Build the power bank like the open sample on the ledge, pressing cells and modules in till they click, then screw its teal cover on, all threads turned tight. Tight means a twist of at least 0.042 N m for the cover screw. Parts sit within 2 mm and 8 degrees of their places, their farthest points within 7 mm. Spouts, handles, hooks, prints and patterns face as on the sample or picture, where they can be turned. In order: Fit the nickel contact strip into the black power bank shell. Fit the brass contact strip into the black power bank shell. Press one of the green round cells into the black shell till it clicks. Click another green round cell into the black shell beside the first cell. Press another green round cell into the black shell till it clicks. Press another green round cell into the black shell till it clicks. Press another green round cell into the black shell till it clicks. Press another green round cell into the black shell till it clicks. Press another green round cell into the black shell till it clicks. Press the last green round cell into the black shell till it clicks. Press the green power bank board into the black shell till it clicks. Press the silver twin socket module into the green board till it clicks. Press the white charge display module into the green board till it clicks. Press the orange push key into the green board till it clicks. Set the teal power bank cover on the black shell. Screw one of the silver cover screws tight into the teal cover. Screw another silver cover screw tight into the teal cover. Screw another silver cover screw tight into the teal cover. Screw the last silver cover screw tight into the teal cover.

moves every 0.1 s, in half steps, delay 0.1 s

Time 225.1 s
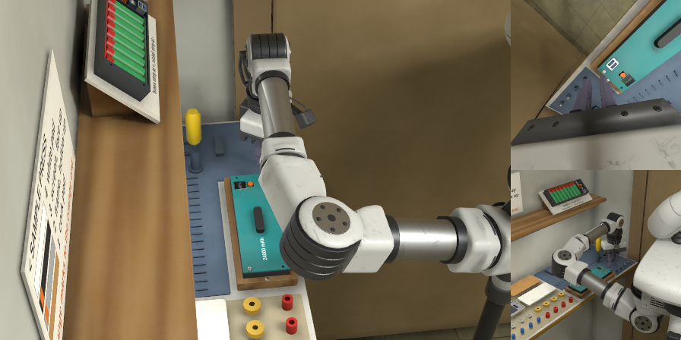C543 R502742523500600499468499405016e519694435

R497510566500412500500
R498512564500410500500
R498514562502414500500
R496512558502420500500
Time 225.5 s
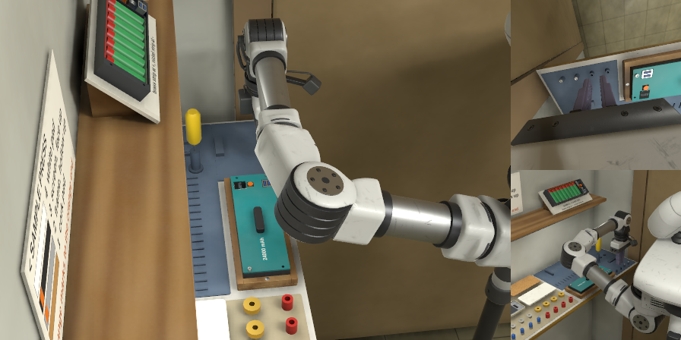C543 R502744536500600499530499405016e518691448

R498508546502438500500
R498506530500458500500
R500504514500480500500
hold
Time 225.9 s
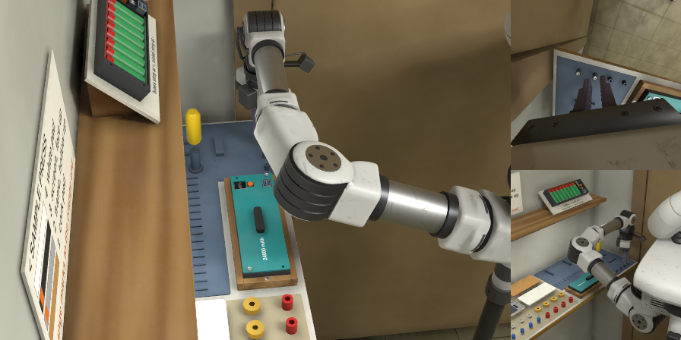C543 R501746543500600499560499420016e518690455

hold
hold
R500504500
R500508500
R500514500
